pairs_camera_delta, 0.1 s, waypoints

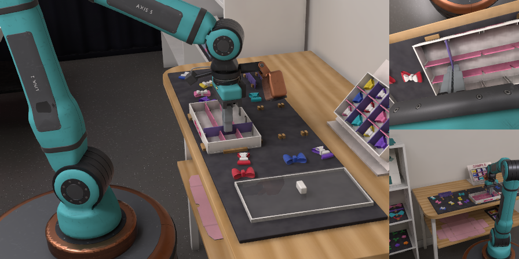R 82 -9 1373, 5 89 45, -20 -43 88, 1. Camera 658, -5 -89 -45

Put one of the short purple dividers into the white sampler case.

position x=+0 y=+7 z=+4 rotation rx=+0.0 ry=+0.4 rz=+0.2 grip=-1
